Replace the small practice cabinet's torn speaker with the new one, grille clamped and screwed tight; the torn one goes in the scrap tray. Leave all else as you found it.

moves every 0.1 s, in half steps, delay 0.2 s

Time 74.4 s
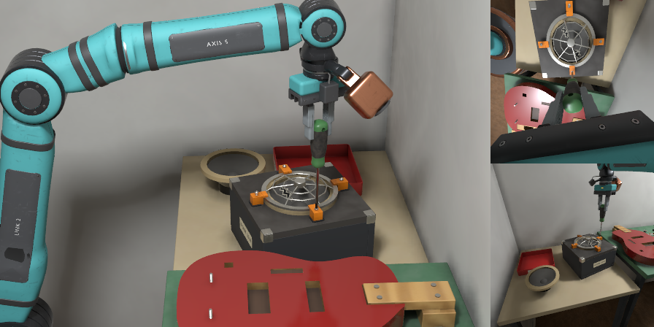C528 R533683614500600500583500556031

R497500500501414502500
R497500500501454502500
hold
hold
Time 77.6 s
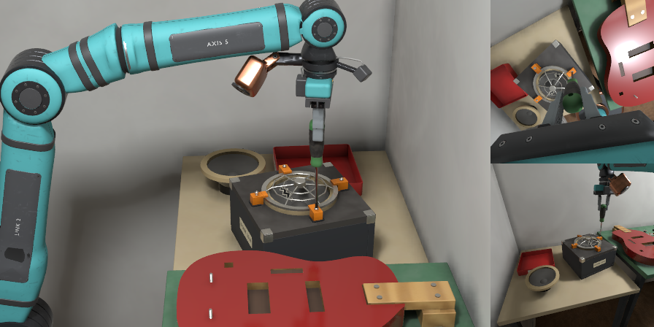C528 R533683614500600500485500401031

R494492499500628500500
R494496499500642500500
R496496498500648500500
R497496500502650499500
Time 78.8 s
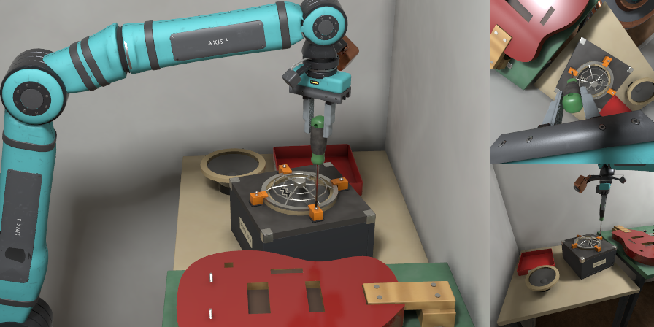C528 R533682613499600500420499560031

R497496502499650498500
R497496502500650500500
R498496501498650501500
R498496501498650501500
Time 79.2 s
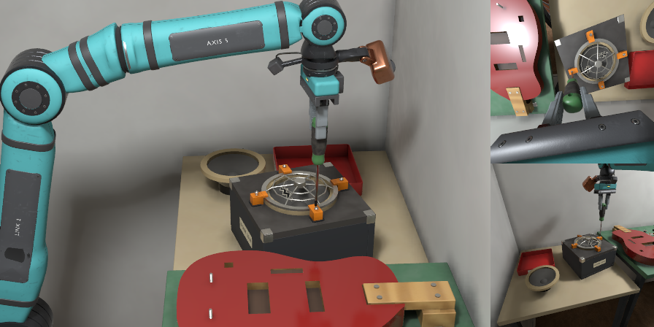C528 R532682614500600501489499599031

R498496501498650501500
R497498502498650501500
R497496502500650500500
R498496501498650501500
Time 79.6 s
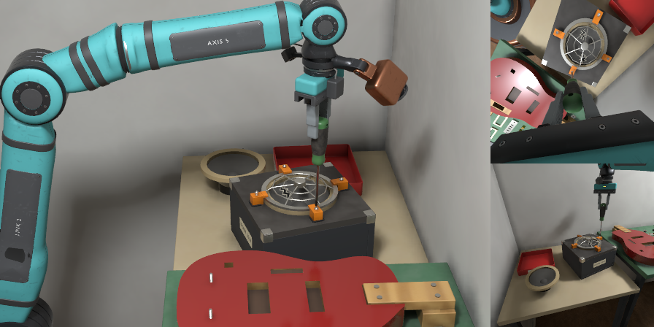C528 R533682614500600501565500576031

R498498501498644501500
R498504501498608501500
R497510500500560500500
R497508500500486500500
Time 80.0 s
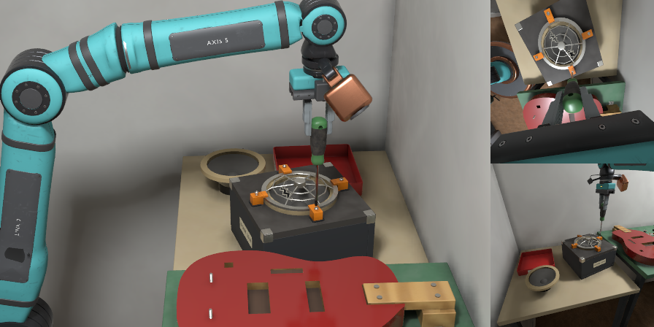C528 R533682614500600500600500506031

R496504501500422500500
R496500501500378500500
R496500501500358500500
R496500501500350500500
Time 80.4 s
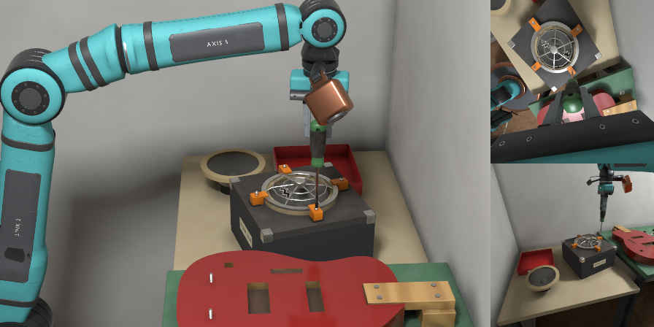C528 R533683614500600500600500495031

R496500501500346500500
R496500501501346502500
R497500500501346502500
R496500498501346502500
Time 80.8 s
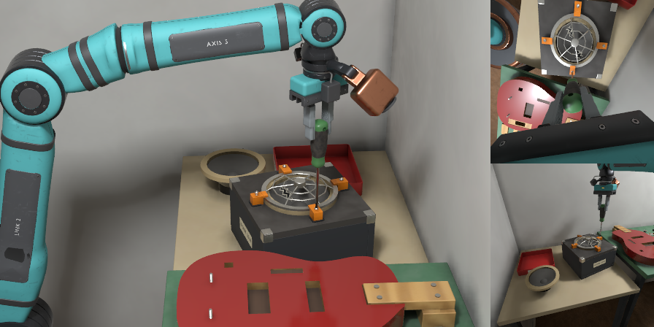C528 R533683614500600500575500567031

R496500498503346500500
R496500498503344500500
R497500500501344502500
R497500500501344502500
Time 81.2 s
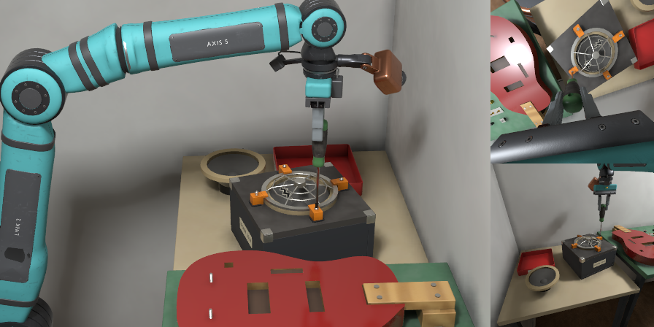C528 R533683614500600500501500600031

R497500500501346502500
R497500500501346502500
R497500500501346502500
R498500501501346502500
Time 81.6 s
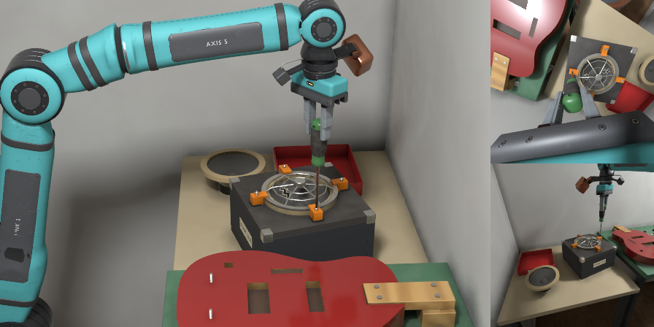C528 R533683613500600500427501568031

R500500500501346502500
R500500500500346503500
R498500501500346503500
R498500501500344503500
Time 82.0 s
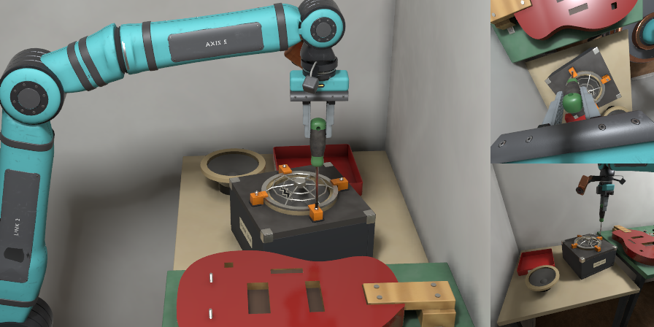C528 R533683613501600500400501492031

R498500501500344500500
R498500501500348500500
R497500502500382500500
R497500502498428501500
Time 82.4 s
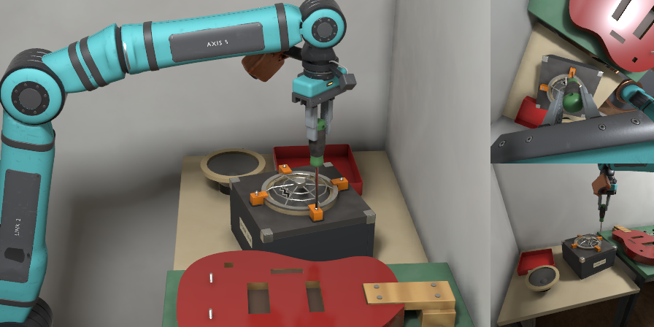C528 R533683613501600500439500421031

hold
hold
hold
hold
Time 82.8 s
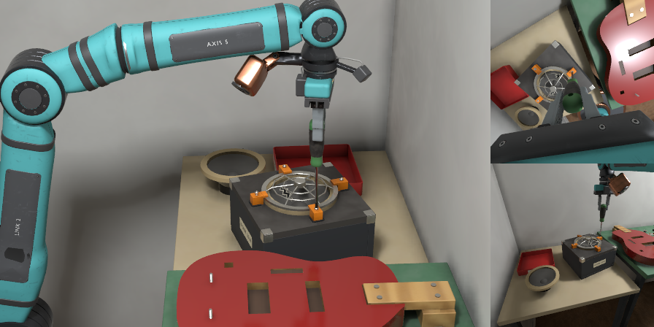C528 R533683613501600500484500401031

R497494500501508502500
R497488500501524502500
R497486500501562502500
R496488501500600500500
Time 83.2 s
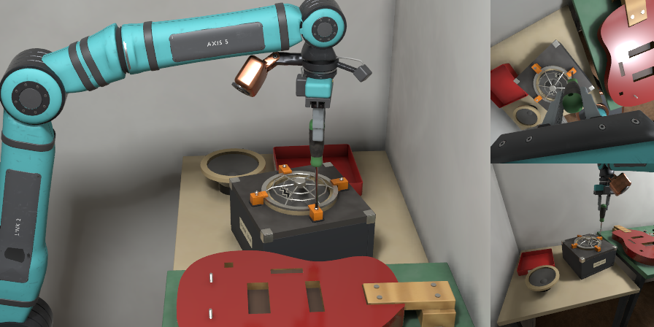C528 R533683613500600500485500401031

R496492501500630500500
R496496501500642500500
R496496498500648500500
R496498498500650500500
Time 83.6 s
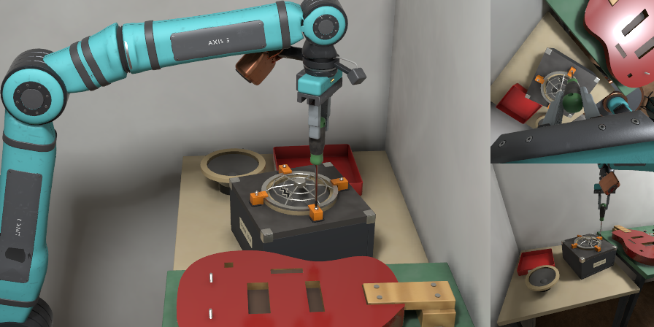C528 R533682613500600500445500417031

R494496499500650500500
R496496501500650500500
R496496501499650498500
R496496501499650498500
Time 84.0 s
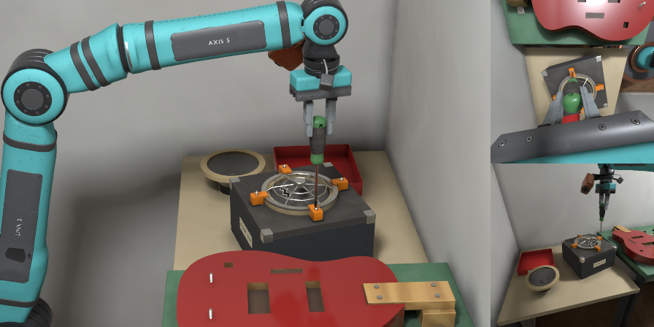C528 R533682613499600500402499482031

R496496501499650498500
R496496501499650498500
R497496502499650498500
R497498502499650498500
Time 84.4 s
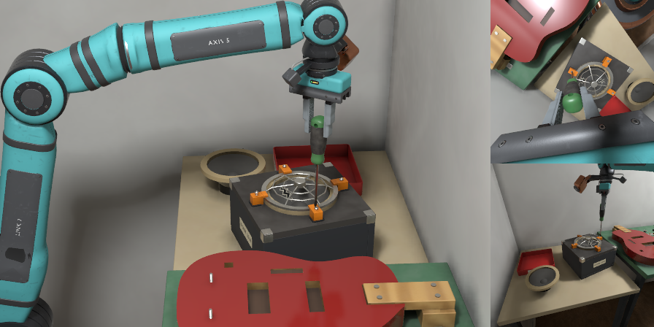C528 R533682613499600500420499560031

R497498502499650498500
R497498502500650500500
R497496502500650500500
R497496502500650500500
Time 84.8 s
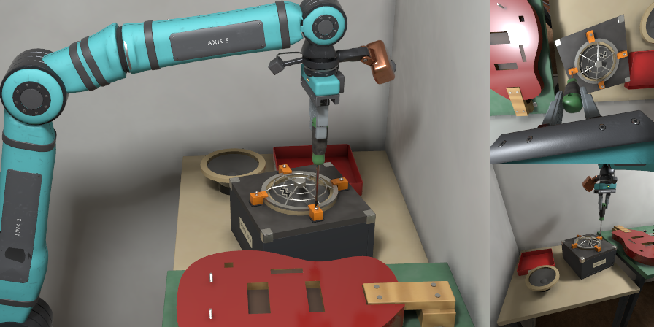C528 R533682613500600500488500599031

R497496502498650501500
R498496501498650501500
R498496501498650501500
R498496501498650501500
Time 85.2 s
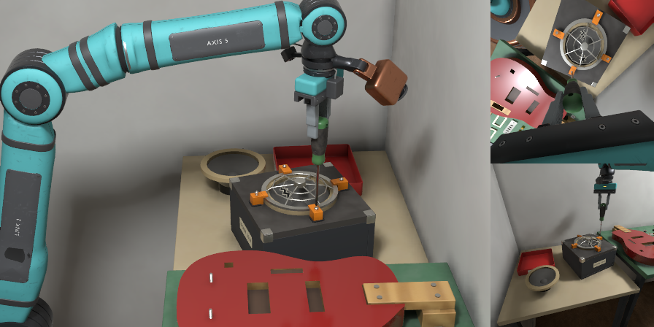C528 R533682614500600501564499576031

R498498501498644501500
R497504500498608501500
R497510500500560500500
R497508500500486500500
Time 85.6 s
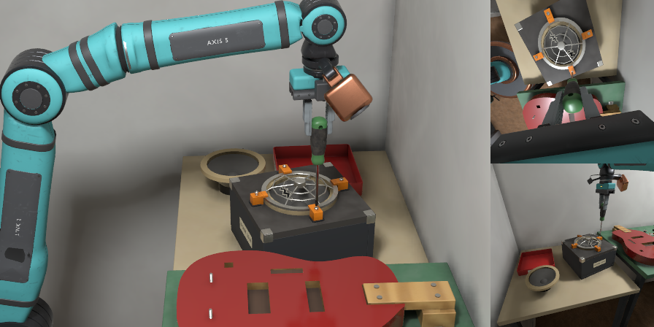C528 R533681614500600500600500506031

R496504501500422500500
R496500501500378500500
R496500501500358500500
R496500501500350500500
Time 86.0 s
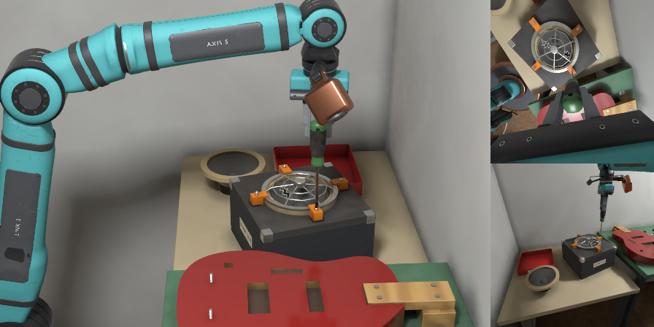C528 R533683614500600500600500495031

R496500501500348500500
R496500501500346500500
R497500500501346502500
R496500498501346502500
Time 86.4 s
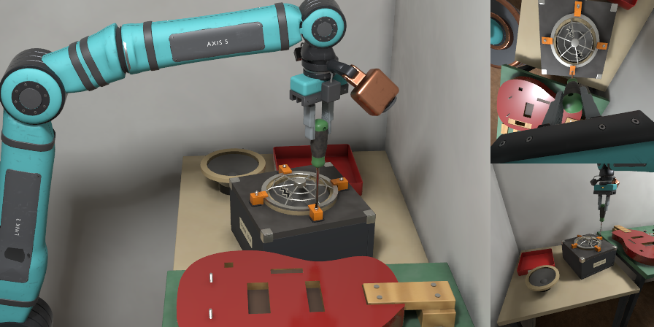C528 R533683614500600500574500567031

R496500498501346502500
R496500498503346500500
R497500500501346502500
R497500500501346502500
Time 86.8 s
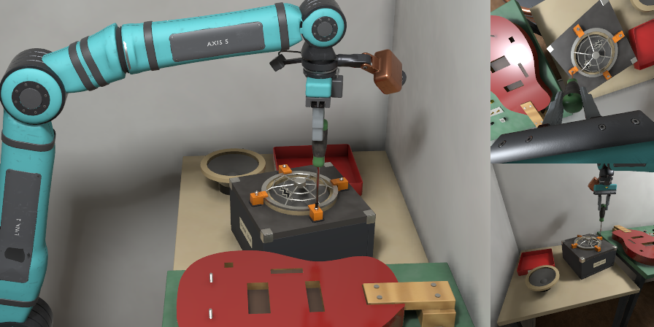C528 R533683614500600500501500600031

R497500500501346502500
R497500500501346502500
R497500500501346502500
R498500501501344502500
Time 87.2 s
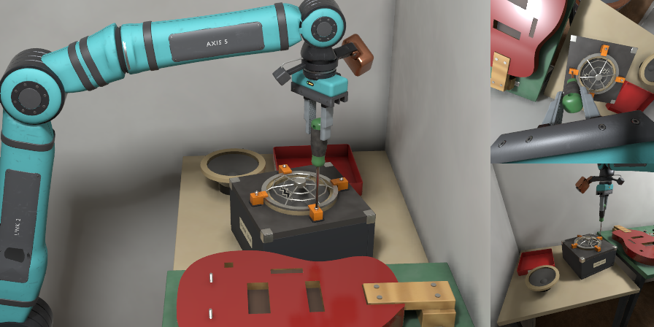C528 R533683613500600500427501568031

R498500501500344503500
R498500501500346503500
R498500501500346503500
R498500501500346503500
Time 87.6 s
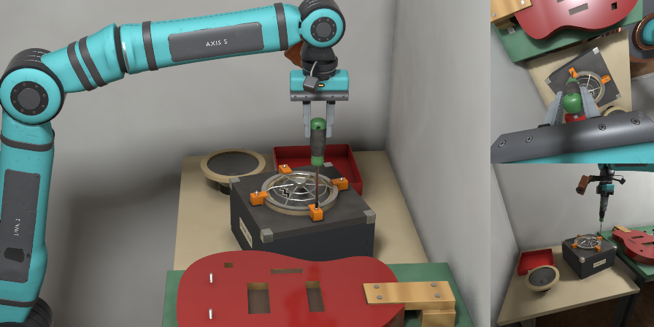C528 R533683613501600500400501492031

R498500501500346503500
R498500501500348503500
R498500501501382502500
R497500502500428500500
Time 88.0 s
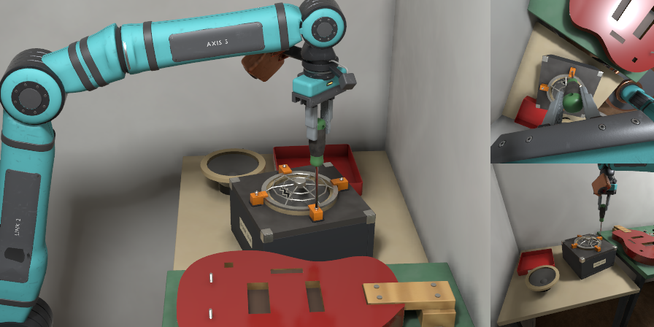C528 R533683613501600500439500421031

R496500501
hold
hold
hold
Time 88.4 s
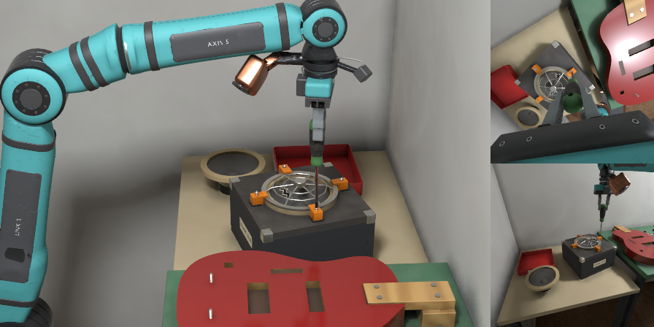C528 R533683613500600500485500401031

R498494501500508503500
R497488500500524503500
R497486500500562500500
R494488499500602500500
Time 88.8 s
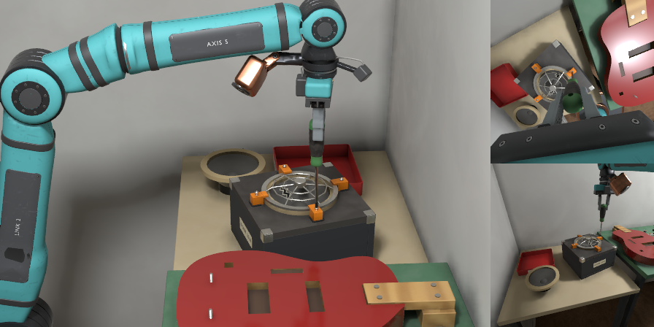C528 R533683613500600500485500401031

R494492499500630500500
R496496501500642500500
R497498500500646500500
R496496501500648500500
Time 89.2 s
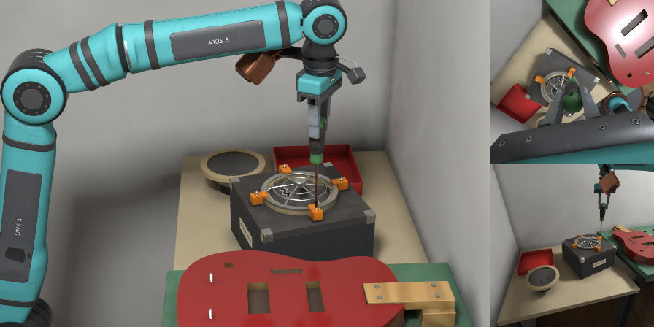C528 R533681613500600500445500417031

R496496501502650499500
R496496501500650497500
R496496501499650498500
R496496501499650498500
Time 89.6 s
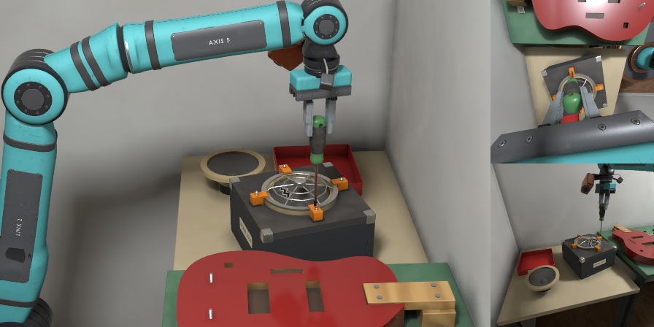C528 R533681613499600500402499482031

R496496501500650500500
R496498501499650498500
R496496501499650498500
R497496502499650498500
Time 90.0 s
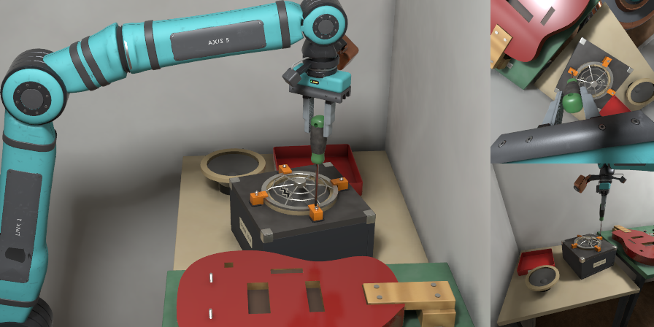C528 R533681613499600500419499559031

R497496502500650500500
R497498502500650500500
R497498502500650500500
R497496502498650501500
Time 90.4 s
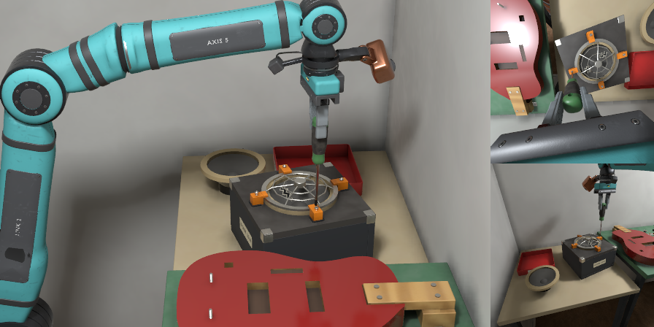C528 R533681614500600501488499599031

R497496502498650501500
R498496501498650501500
R498498501498650501500
R498496501498650501500
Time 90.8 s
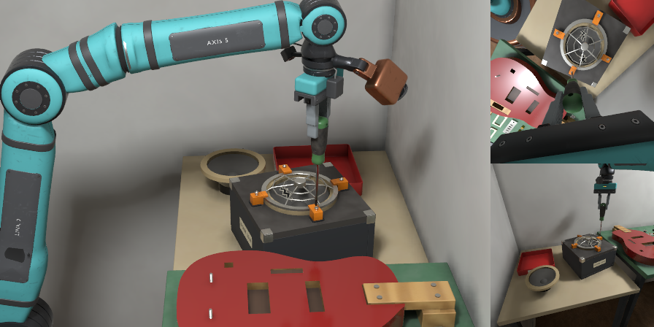C528 R533681614500600501564499577031

R498498501498646501500
R497502500498610501500
R497508500500560500500
R497508500500486500500
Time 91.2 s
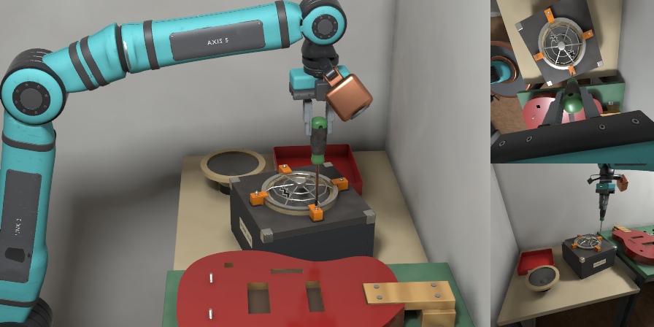C528 R533681614500600501600500506031

R496504501500422500500
R496500501500378500500
R496500501500358500500
R496500501500350500500
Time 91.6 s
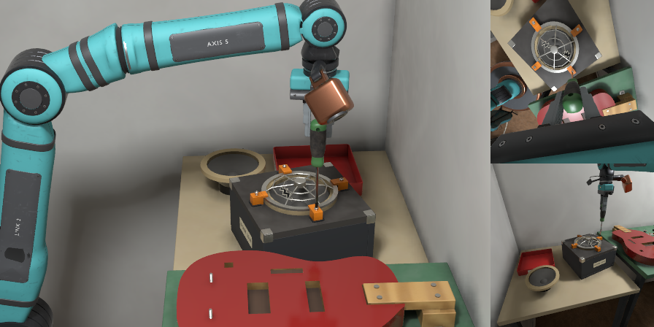C528 R533683614500600500600500495031

R496500501500348500500
R496500501500346500500
R496500498501346502500
R496500498501346502500
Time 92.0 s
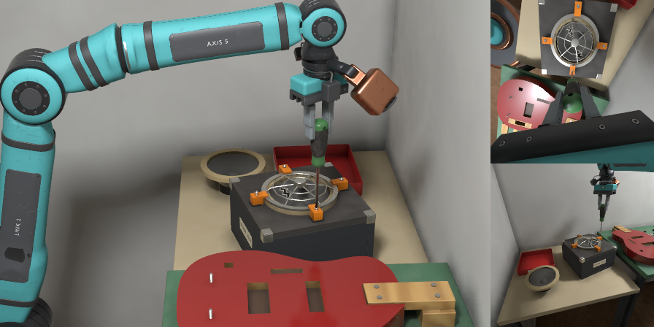C528 R533683614500600500574500567031

R496500498501346502500
R496500498501346502500
R497500500501346502500
R497500500501346502500
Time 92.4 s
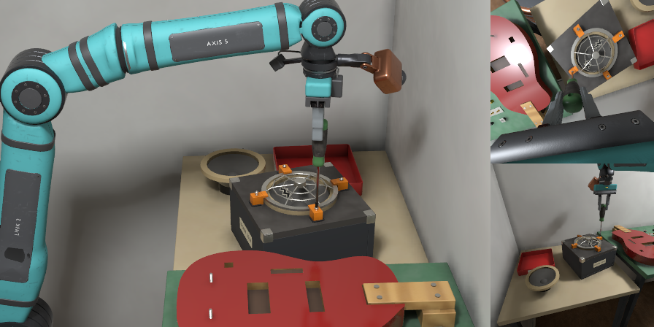C528 R533683614500600500501500600031

R497500500501346502500
R497500500501346502500
R499500498501346502500
R500500500501346502500
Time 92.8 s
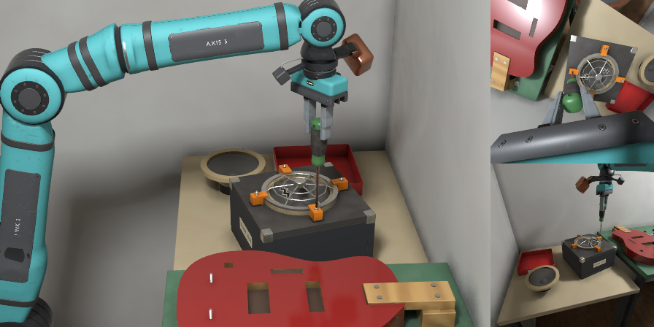C528 R533683613501600500427501568031

R500500500500346503500
R498500501500346503500
R498500501500346500500
R498500501500346500500
